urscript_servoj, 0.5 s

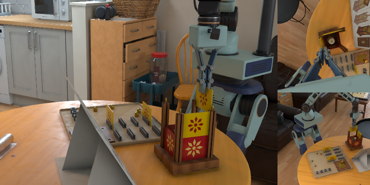R joints -32 32 -1 92 2 55 -38, 486 284 240, 1 3 -100, 93 -38 0, 2. Torso joints 382. Base. Camera 1332 952 535, -63 -72 -29, -76 65 2
servoj([-0.5640, 0.5566, -0.0239, 1.6002, 0.0389, 0.9590, -0.6611])
rq_move(252)
set_torso([0.382])
set_base([0.000, 0.000, 0.0000])

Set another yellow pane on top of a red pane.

servoj([-0.6066, 0.6405, -0.0604, 1.5980, 0.0413, 0.9010, -0.6518])
rq_move(255)
set_torso([0.381])
